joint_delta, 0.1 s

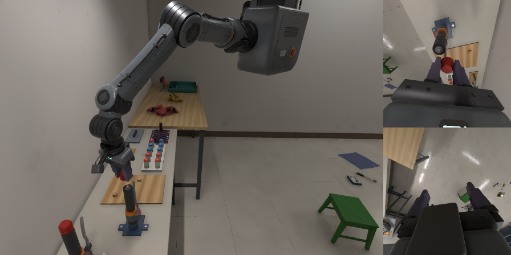R joints -22 133 21 103 -73 36 125, 448 -431 1351, 0 0 -100, 0 -100 0, 94. L joints 53 107 -120 67 -26 43 2, 35 776 1026, 11 -17 -98, 90 43 2, 31. Torso joints 619. Base. Camera -512 975 1487, 65 -61 -45, -67 -74 3

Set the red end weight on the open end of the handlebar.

L526508484501489496568495 B500500500
